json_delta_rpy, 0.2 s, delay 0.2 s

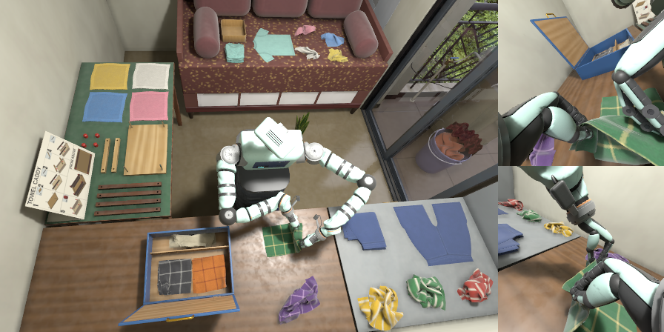R 431 136 123, -3 45 -89, 99 14 3, 0, tips 10 36 103, 18 38 104, 3 44 106. L 530 137 123, -11 -24 -96, -65 75 -12, 0, tips 11 -29 106, 17 -40 105, 4 -41 106. Base. Camera 790 -307 1580, -44 13 -89, 10 99 9

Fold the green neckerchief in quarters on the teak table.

{"right": {"position": {"x": 0.0, "y": -13.6, "z": -5.6}}, "left": {"position": {"x": 0.1, "y": -13.0, "z": -5.1}, "rotation": {"roll": 3.5, "pitch": -0.2, "yaw": -4.2}}}
